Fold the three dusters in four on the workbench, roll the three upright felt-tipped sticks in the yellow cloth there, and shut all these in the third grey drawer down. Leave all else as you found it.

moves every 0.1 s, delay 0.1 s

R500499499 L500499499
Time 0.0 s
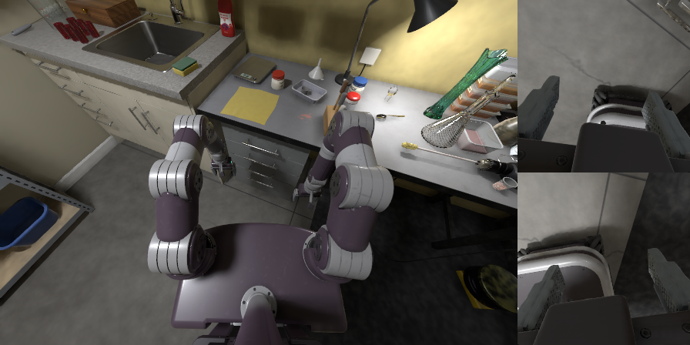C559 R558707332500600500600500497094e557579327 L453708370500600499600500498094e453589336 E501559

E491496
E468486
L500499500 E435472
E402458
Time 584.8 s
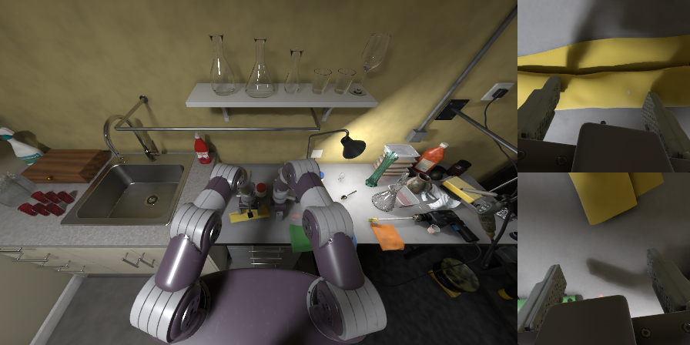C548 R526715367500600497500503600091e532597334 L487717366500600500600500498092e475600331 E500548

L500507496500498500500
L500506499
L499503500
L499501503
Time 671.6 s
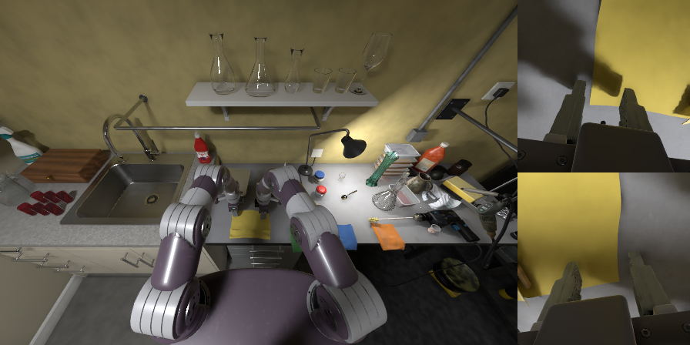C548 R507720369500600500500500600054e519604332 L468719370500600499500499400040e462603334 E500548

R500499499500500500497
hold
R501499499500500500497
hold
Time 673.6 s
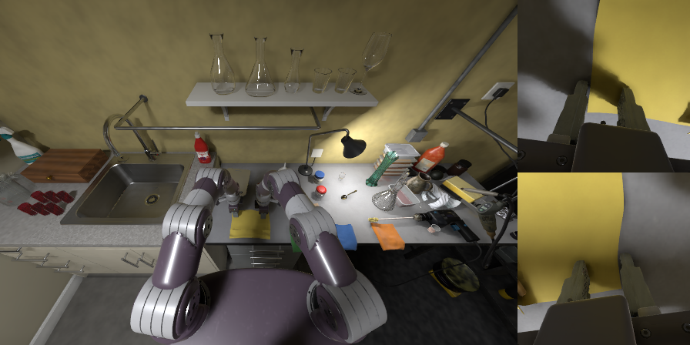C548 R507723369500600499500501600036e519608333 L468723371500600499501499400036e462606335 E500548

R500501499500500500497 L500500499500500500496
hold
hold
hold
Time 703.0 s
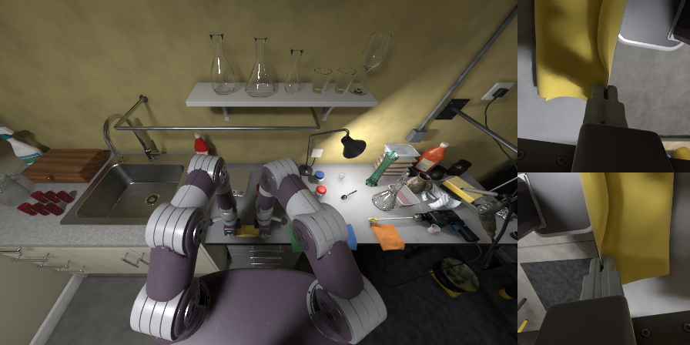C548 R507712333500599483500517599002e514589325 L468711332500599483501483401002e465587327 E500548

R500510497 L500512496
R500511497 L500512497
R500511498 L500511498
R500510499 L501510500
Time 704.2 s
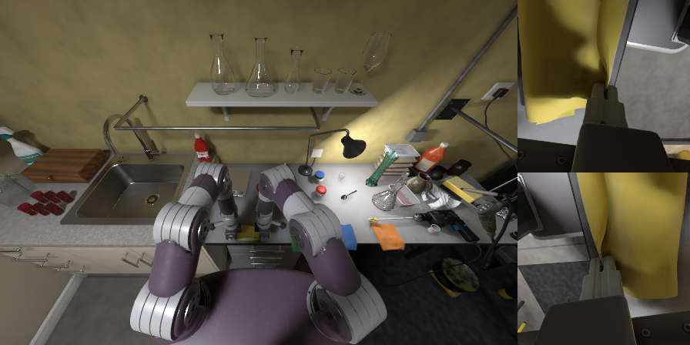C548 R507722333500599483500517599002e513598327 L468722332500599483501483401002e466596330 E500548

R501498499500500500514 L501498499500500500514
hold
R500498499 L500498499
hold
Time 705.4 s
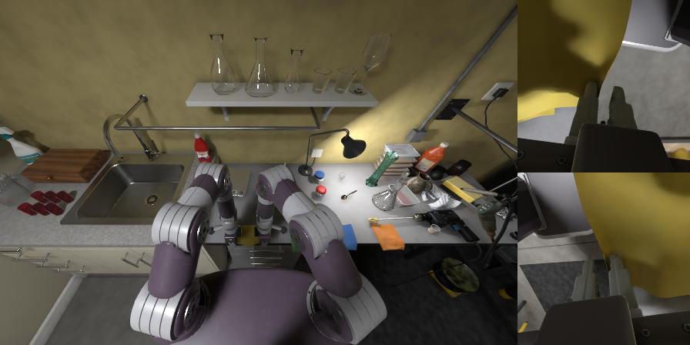C548 R507721327501599483500517599016e512596325 L468721326500598481501481402016e466596329 E500548

R500496492 L501495492499500500500
R500493494500500500504 L501492494499500500504
R500488498 L500488497
R500486500 L500486500500500500500
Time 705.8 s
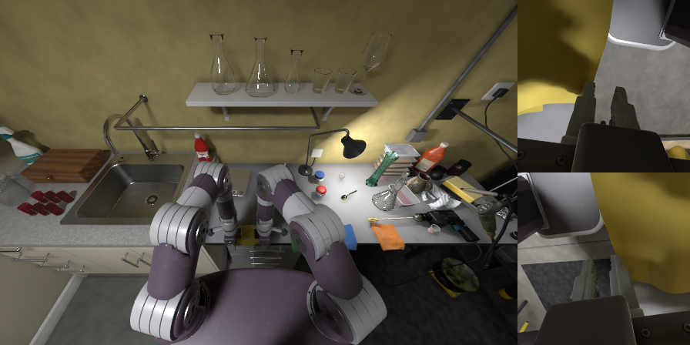C548 R507719324500599483500517599020e511594323 L468719323500598479500479402020e466594328 E500548

R501490500 L500491501
hold
Re499501506 L501499499
R500500499
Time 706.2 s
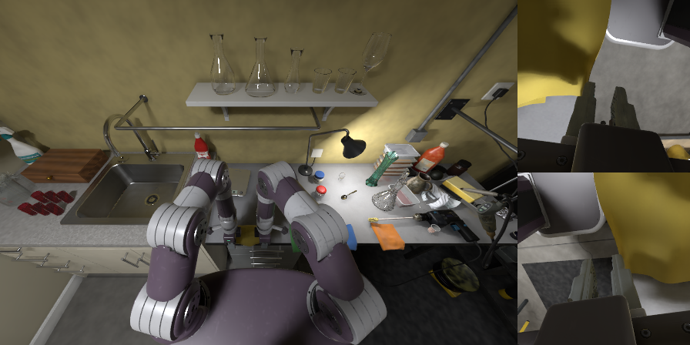C548 R507716325500599483500517599020e512590323 L468716323500598479500479402020e466591327 E500548

hold
hold
R502498500500500500503 L500498501501497501503
R504497502500500500509 L500497502501494501508
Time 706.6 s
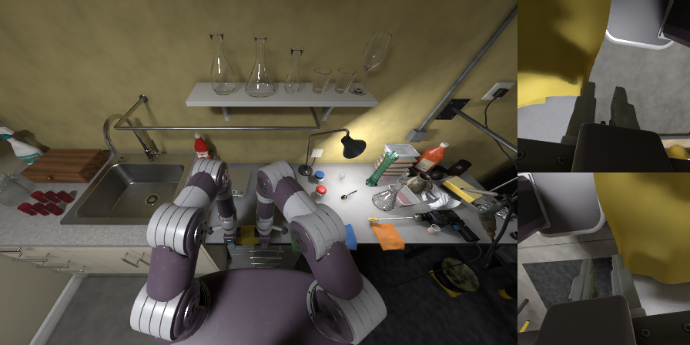C548 R507716325501599483500517599021e511590323 L468716323500598479501479402020e466590327 E500548

R507495504501500500500 L501496504502491502500
R509494505502500500507 L502496506502487502508
R511494506502500500500 L502495506502485502500
R512494507502500500507 L503495507502484503507
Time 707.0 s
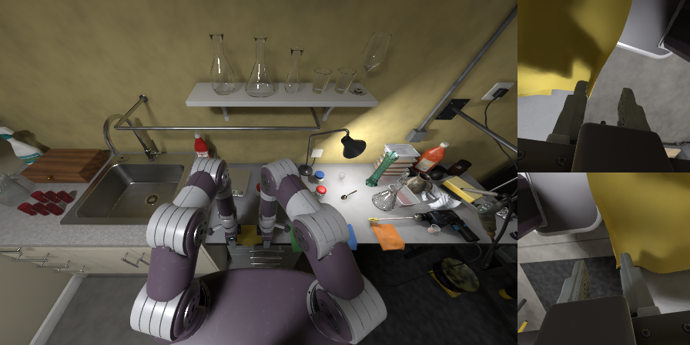C548 R510714327500599485500515599036e514589324 L469714326501598482518482403036e466589327 E500548

R512495508502500500500 L503495508503483504500
R512496509502500500509 L504496508503483503508
R513497510502500500500 L505496508503484502500
R513498511503500500509 L506497508503483502509
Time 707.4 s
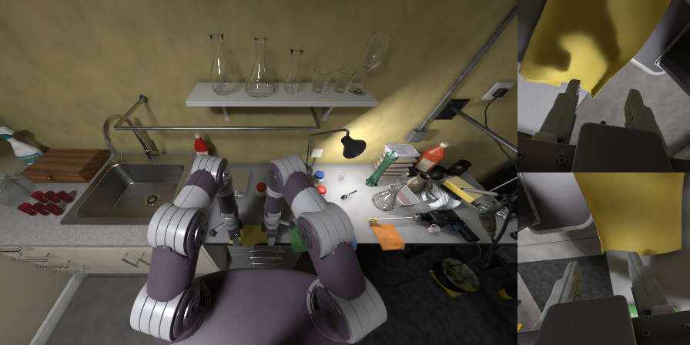C548 R515712331500599488500512599052e519587325 L470713330500599486542487410051e467587327 E500548

R513498513503500500500 L508498509503483502500
R514498514502500500509 L510498509503483502509
R514499515502500500500 L512498510503484501500
R513499515503500499509 L512498509503484501510
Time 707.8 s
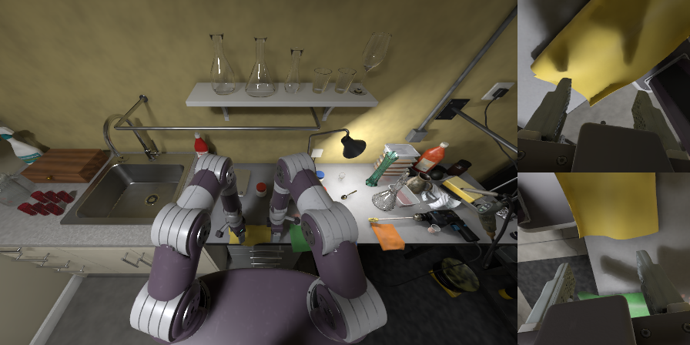C548 R521712337500600491500509600070e524586328 L474712334500600490564493424069e470586327 E500548

R512499515503500499500 L512498509503483502500
R509499515503500500506 L512498508503483501505
R507500514503500500500 L512499508503483500500
R506500513503500500505 L512500508503483500506
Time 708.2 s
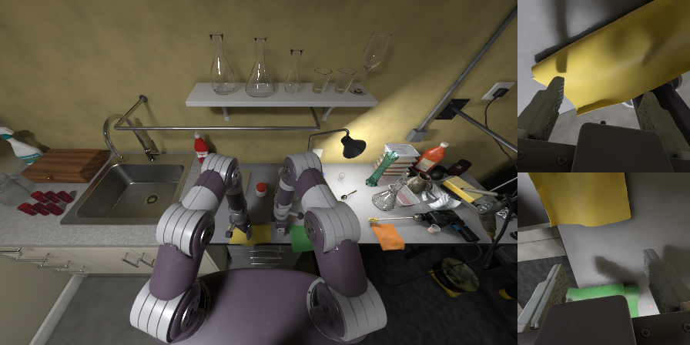C548 R526712344500600495500505600085e529586329 L479712338500600495582497443084e474586327 E500548

R504500513503500500500 L511501508503483500500
R503501513503500500504 L511502507503483500504
R503502512 L511503505502485500500
R502503512502500499500 L510504505502487500500
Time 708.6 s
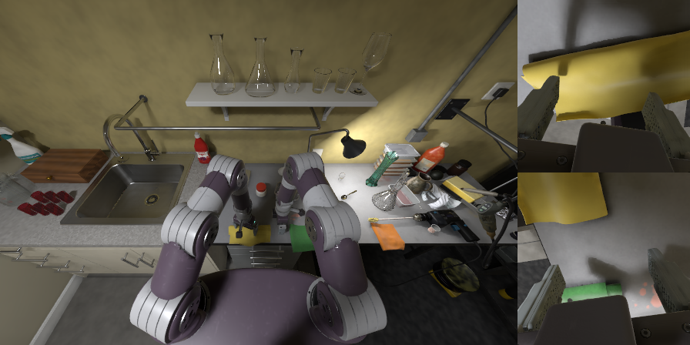C548 R528712350500600498500502600094e531588330 L484713341500600499594499466094e477587327 E500548

R502503510 L508507503501490500500
R501503508501500500500 L505510501500494500500
R500502504 L503510501
L501508500
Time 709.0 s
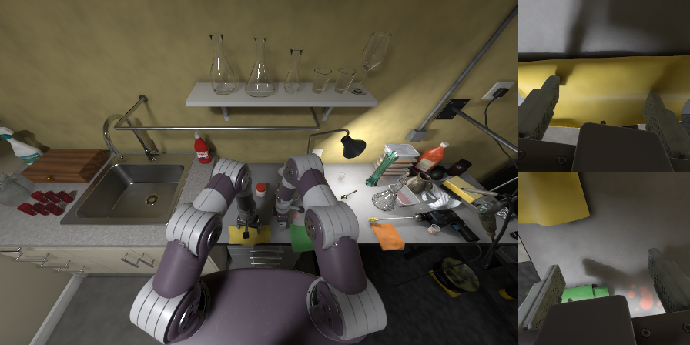C548 R529714354500600500500500600094e532590332 L487716343500600499598500478094e480591327 E500548

L500505499
L499503498
hold
hold
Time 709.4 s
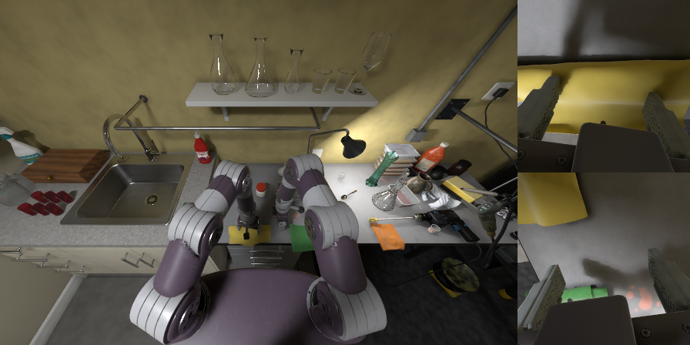C548 R528714355500600500500500600094e532591332 L487719343500600500597500478094e481593328 E500548

hold
hold
hold
hold
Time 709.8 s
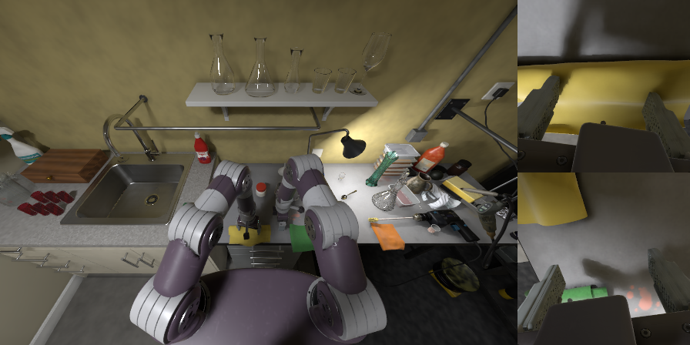C548 R528714355500600500500500600094e532591332 L487719343500600500597500478094e480593328 E500548

hold
hold
hold
hold
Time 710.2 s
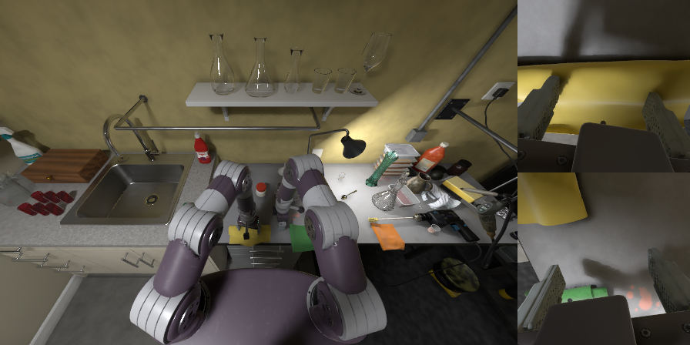C548 R528714355500600500500500600094e532591332 L487719343500600500597500478094e480593328 E500548

hold
hold
hold
hold
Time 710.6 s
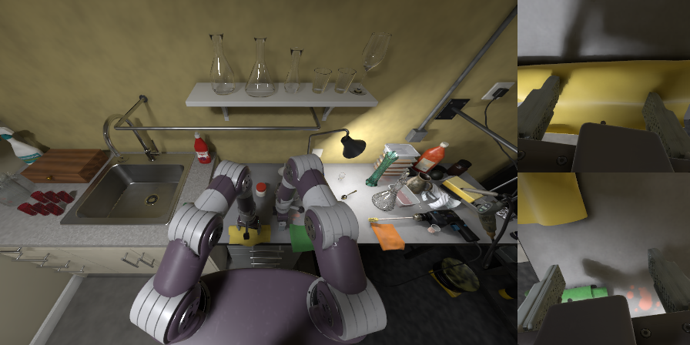C548 R528714355500600500500500600094e532591332 L487719343500600500597500478094e480593328 E500548

hold
hold
hold
L500500500
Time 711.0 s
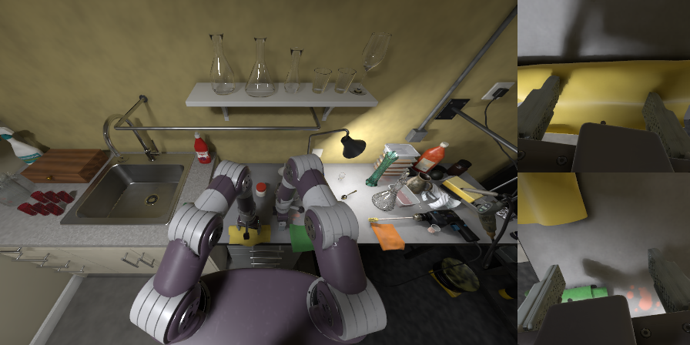C548 R528714355500600500500500600094e532591332 L487719343500600500597500478094e480593328 E500548

L500500502
L499501504
L499501506
L499501507
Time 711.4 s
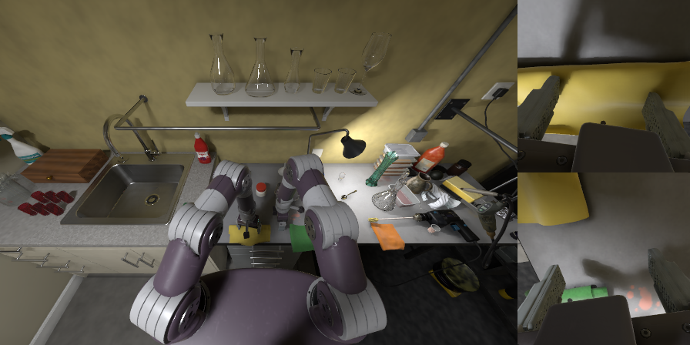C548 R528714355500600500500500600094e532591332 L487719344500600500597500478094e480594328 E500548

L499501508
L499501508
L500501508
L500501508
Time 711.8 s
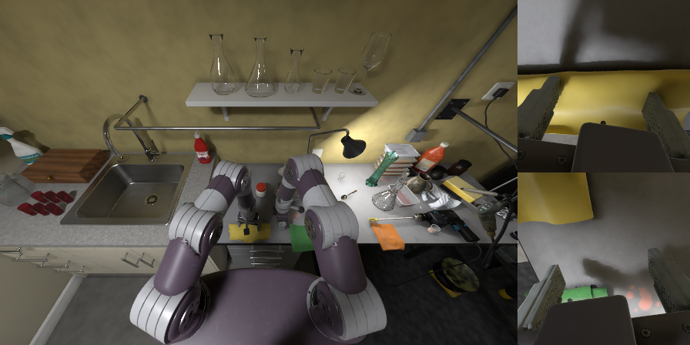C548 R528714355500600500500500600094e532591332 L487719348500600500597500478094e479594329 E500548

L500500508
L500501507
L499501504
hold
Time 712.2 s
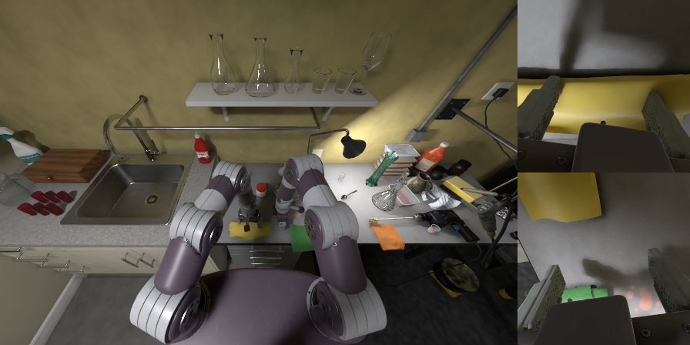C548 R529714355500600500500500600094e532591332 L487718352500600499597500478094e479595330 E500548

L500501499
hold
hold
hold
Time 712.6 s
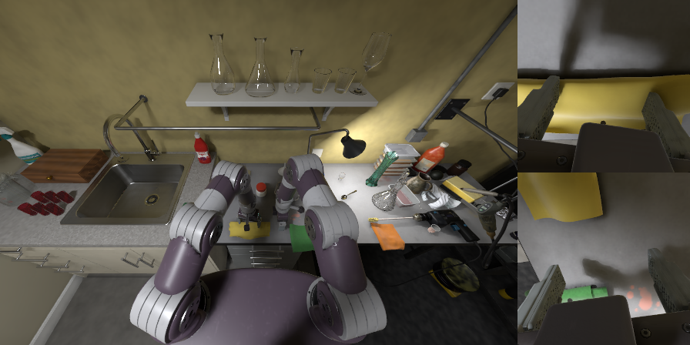C548 R529714355500600500500500600094e532591332 L487718352500600500597500478094e478596330 E500548

hold
hold
hold
hold
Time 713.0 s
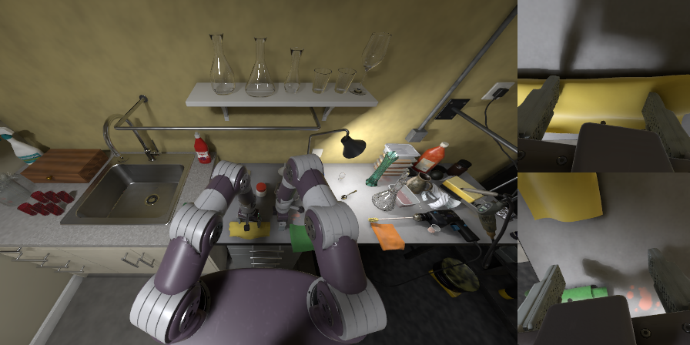C548 R529714355500600500500500600094e532591332 L487718352500600500597500478094e478596330 E500548

hold
hold
hold
hold
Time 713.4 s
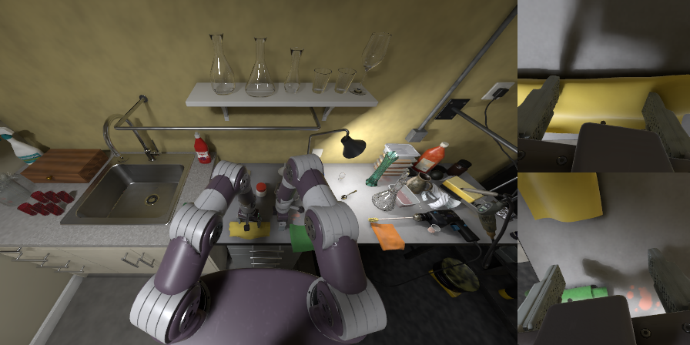C548 R529714355500600500500500600094e532591332 L487718352500600500597500478094e478596330 E500548

hold
hold
hold
L499497499
L499493498
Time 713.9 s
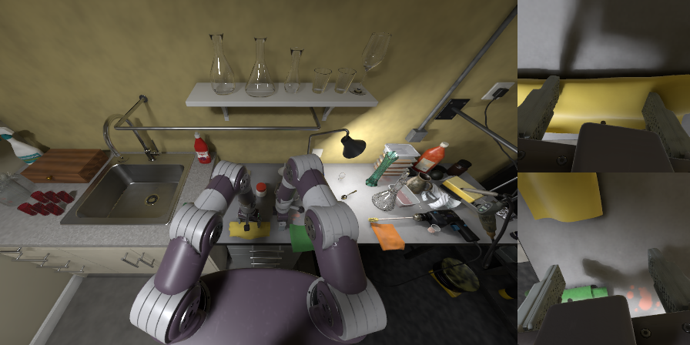C548 R529714355500600500500500600094e532591332 L487718352500600500597500478094e478596330 E500548

L500493496501499500500
L500496493501497500500
L500498491500497500500
L500500491500498500500
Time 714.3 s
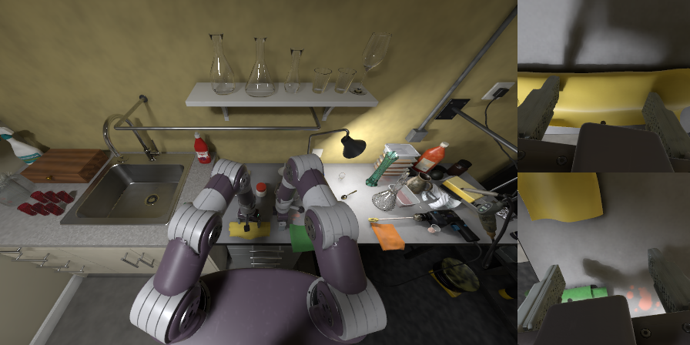C548 R529714354500600500500500600094e532591332 L487716350500600500598500480094e479593329 E500548

L500504494500498500500
L500506497
L500505499
L500503500
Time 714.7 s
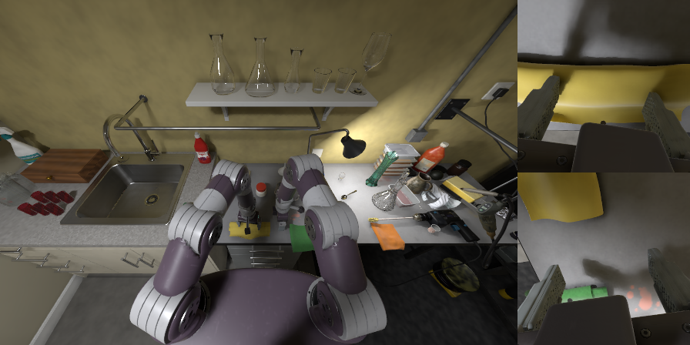C548 R528714354500600500500500600094e532591332 L487718348500600500598500482094e479594328 E500548

L500501503
R500499499 L499500505
L499500507
L500501508
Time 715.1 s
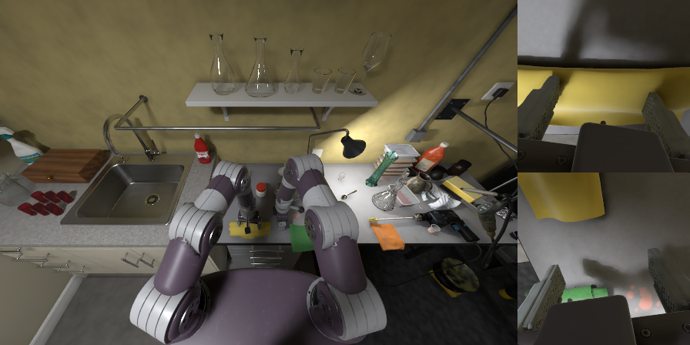C548 R529714355500600500500500600094e532591332 L487719350500600500598500482094e479595329 E500548

L500500508
L499500507
L499500507
L500500507
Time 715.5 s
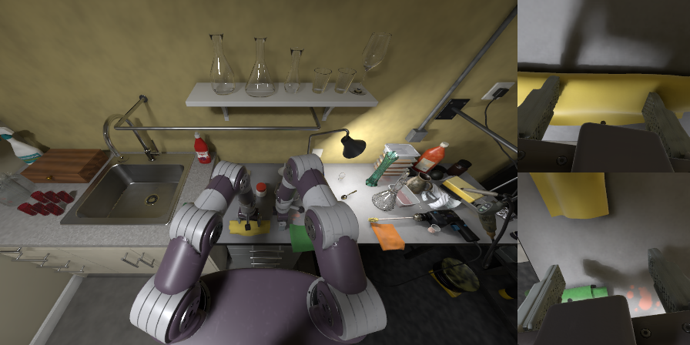C548 R529714354500600500500500600094e532590332 L487719353500600500598500482094e478596330 E500548

L500500508
L500500507
L500497504
L499493500
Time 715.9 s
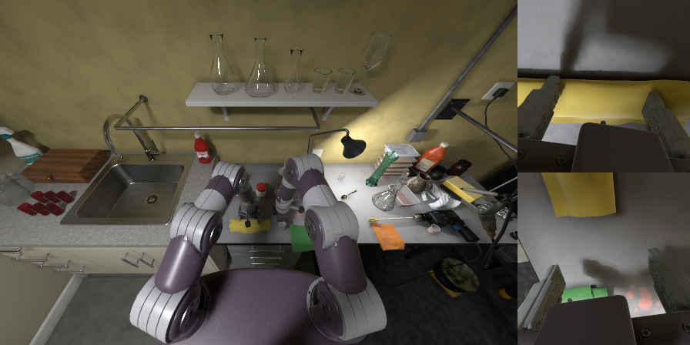C548 R529714354500600500500500600094e532591332 L487719357500600500598500482094e477597331 E500548

L500492495
L500495491
L500498490
L500501490
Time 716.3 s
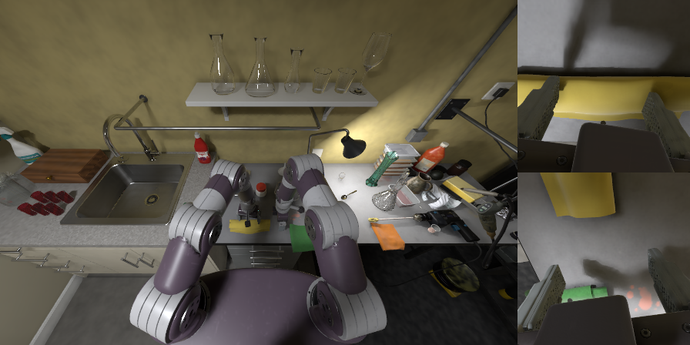C548 R529714354500600500500500600094e532590332 L487716355500600500598500482094e478594330 E500548

L500504493
L500506496
L500505499
L499502500
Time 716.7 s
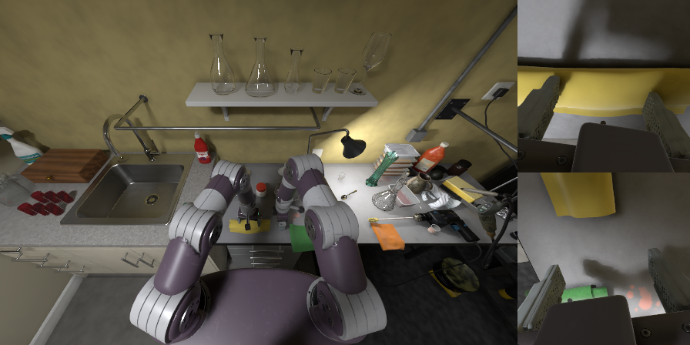C548 R529714354500600500500500600094e532590332 L487718353500600500598500482094e478595329 E500548

L499500503
L500500505
L500500507
L499500508
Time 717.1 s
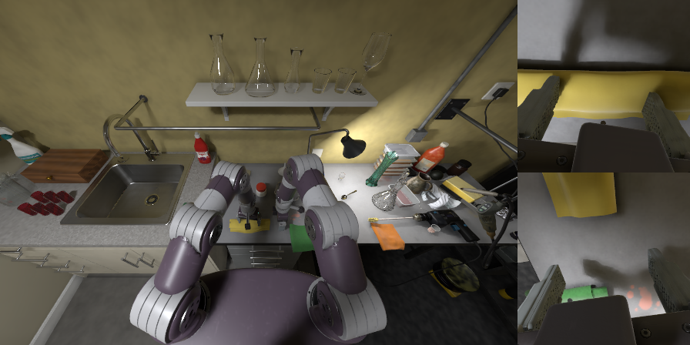C548 R529714355500600500500500600094e532590332 L487719354500600500598500482094e478596330 E500548

L499500508
L500501507
L500501507
L500501508
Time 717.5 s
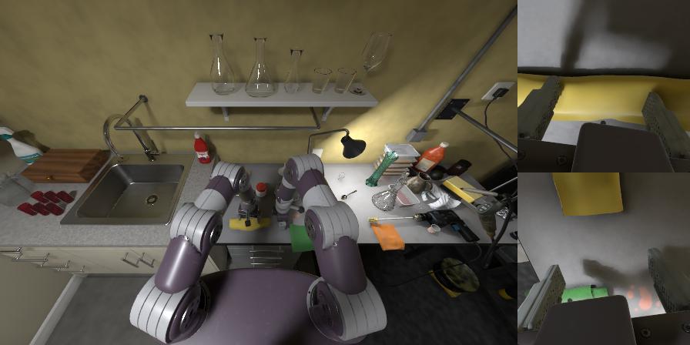C548 R529714355500600500500500600094e532591332 L487718358500600500598500482094e477597331 E500548

L500501507
L500500506
L500500504
hold
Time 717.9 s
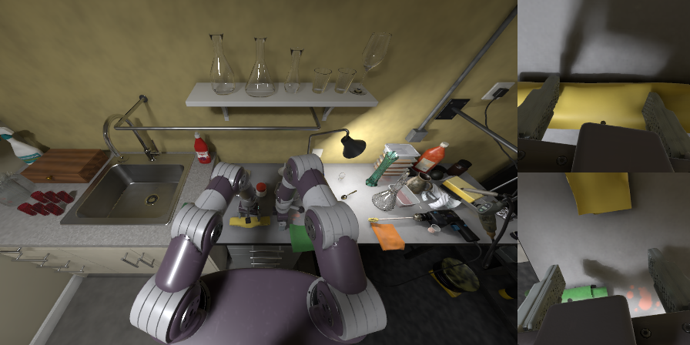C548 R529714354500600500500500600094e532591332 L487719361500600500598500482094e477599331 E500548

hold
hold
hold
hold
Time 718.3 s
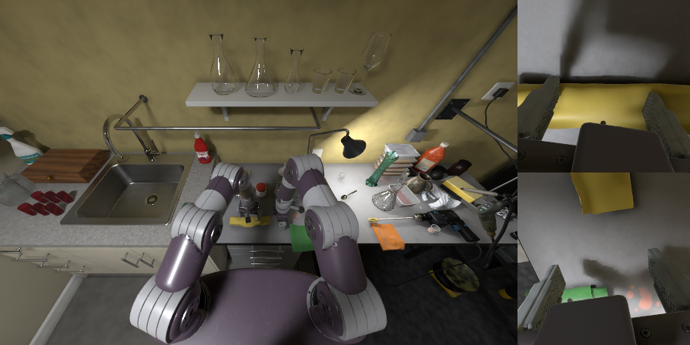C548 R529714354500600500500500600094e532590332 L487719362500600500598500482094e477599331 E500548

hold
hold
hold
hold
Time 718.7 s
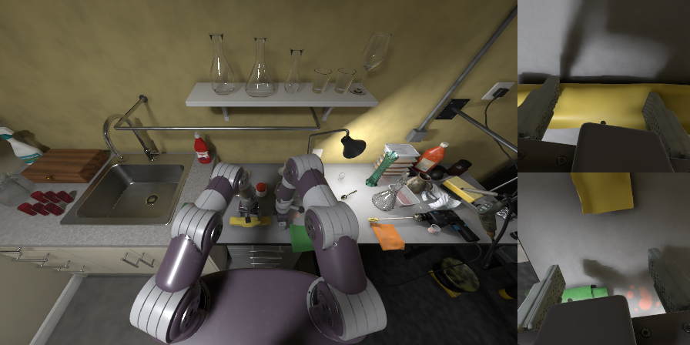C548 R529714354500600500500500600094e532590332 L487719362500600500598500482094e477599331 E500548

hold
hold
hold
L500496499
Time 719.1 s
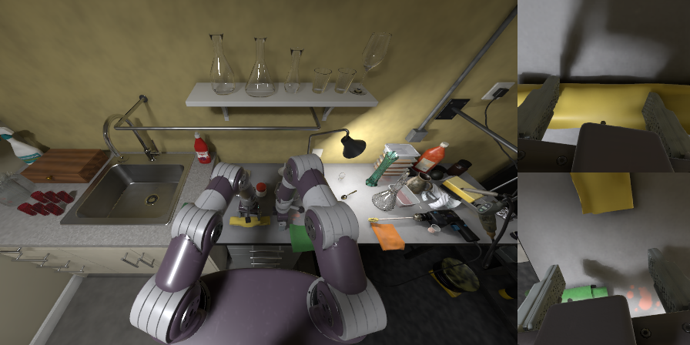C548 R529714354500600500500500600094e532590332 L487719362500600500598500482094e477599331 E500548

L500492498
L500493494500499500500
L500496490500497500500
L500498488500497500500
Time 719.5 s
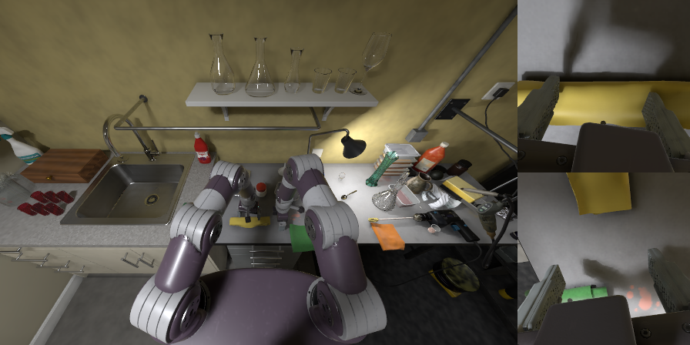C548 R529714354500600500500500600094e532590332 L487717361500600500599500483094e477597331 E500548

L500500487500497500500
L500504491
L500506497
L500505500
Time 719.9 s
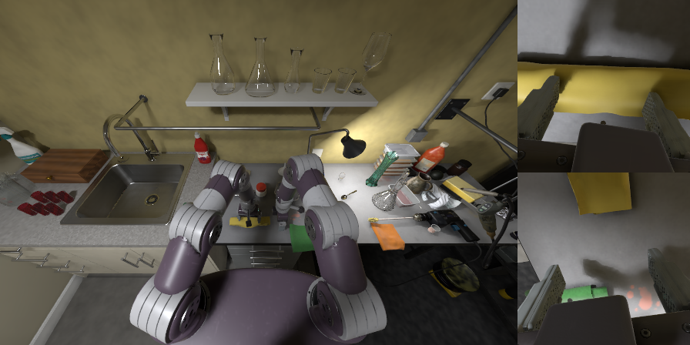C548 R529714354500600500500500600094e532590332 L487717356500600500599500487094e478596330 E500548

hold
L499501502
L499501505
L499501507
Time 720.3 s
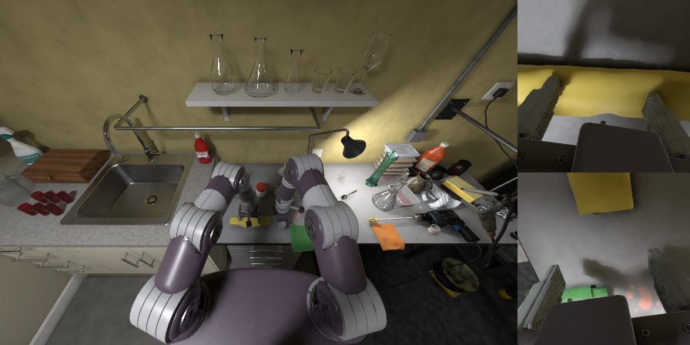C548 R529714354500600500500500600094e532591332 L487719357500600500599500487094e477597331 E500548

L500501508
L500501507
L500501507500500499500
L500501507
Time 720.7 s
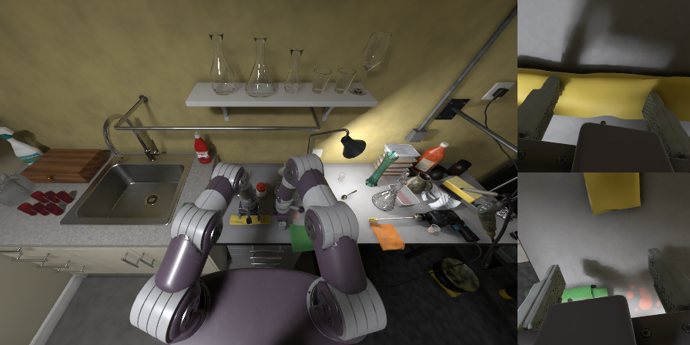C548 R529714355500600500500500600094e532591332 L487719361499600500599501487094e477599331 E500548

L499501507
L499501507
L500500507
L500496504
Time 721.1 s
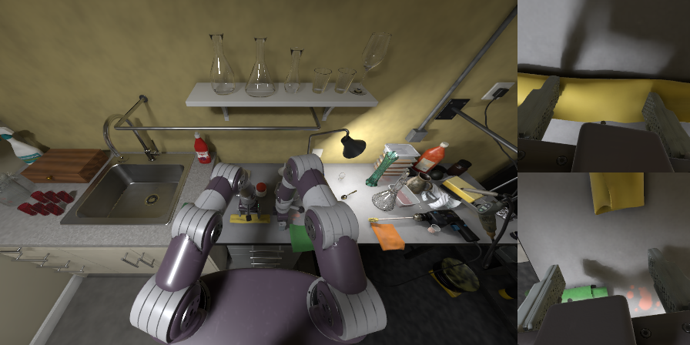C548 R529714355500600500500500600094e532591332 L487719364500600500599500487094e476600332 E500548

L500493500
L500493496
L500495491
L500498489
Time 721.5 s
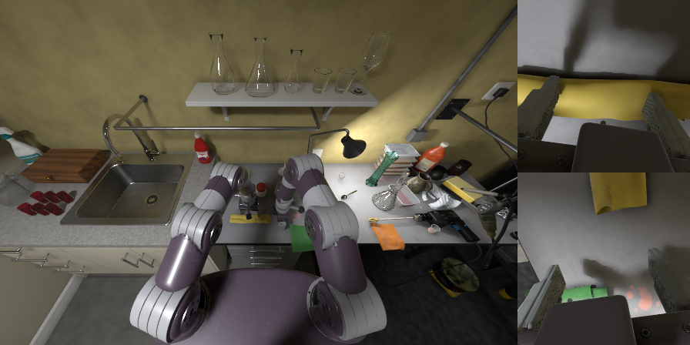C548 R529714354500600500500500600094e532590331 L487717365500600500599500487094e476599332 E500548

L500501489
L500504493
L500506497
L500505499
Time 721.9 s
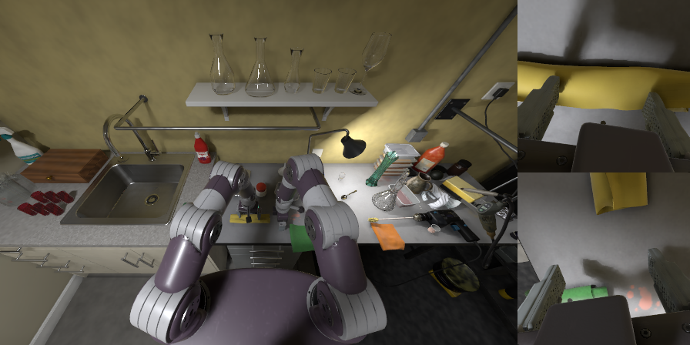C548 R529714354500600500500500600094e532590332 L487717361500600500599500487094e476598331 E500548

L499502500
L499501502
L499501505
L499501507
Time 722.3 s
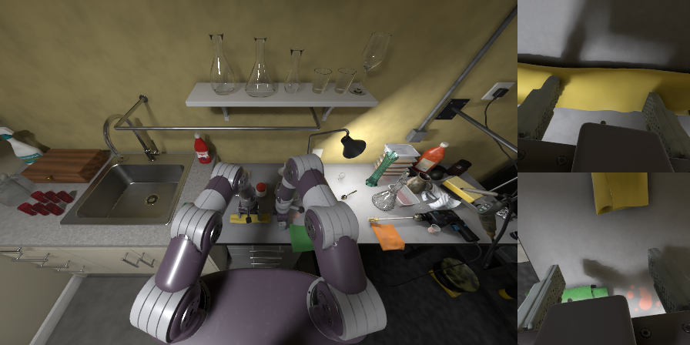C548 R529714355500600500500500600094e532591332 L487718362501600500599499487094e476599332 E500548

L500501508
L500501508
L499501507
L499501507
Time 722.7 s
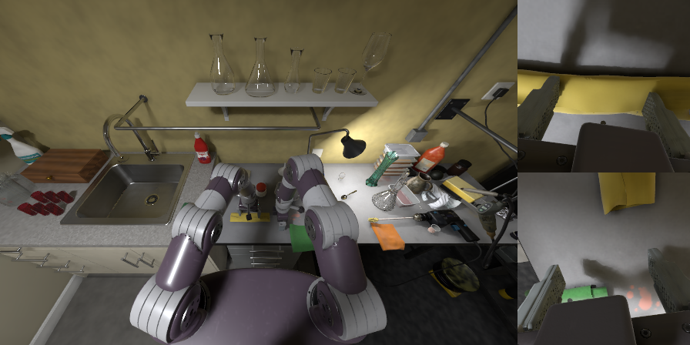C548 R529714354500600500500500600094e532591332 L487719365500600500599500487094e476601332 E500548

L500501507
L500500507
L500500506
L500501504
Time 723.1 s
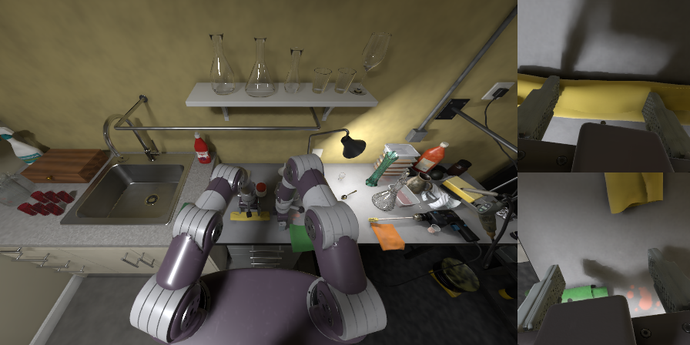C548 R529714354500600500500500600094e532590332 L487719369500600500599500487094e475602333 E500548

hold
hold
hold
hold
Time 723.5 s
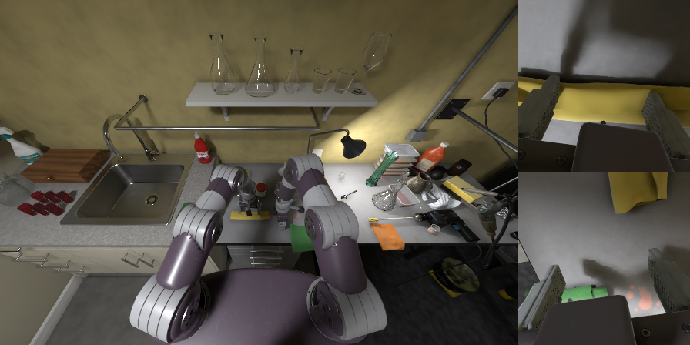C548 R529714354500600500500500600094e532590332 L487719370500600500599500487094e475603333 E500548

hold
hold
hold
L500496498
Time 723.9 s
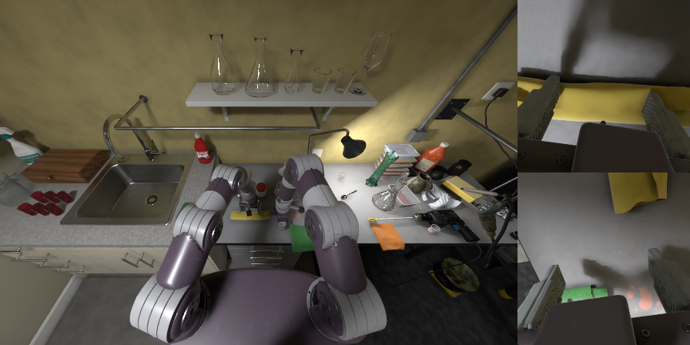C548 R529714354500600500500500600094e532590332 L487719370500600500599500487094e475603333 E500548

L500493498
L500493495
L500495491
L500498488
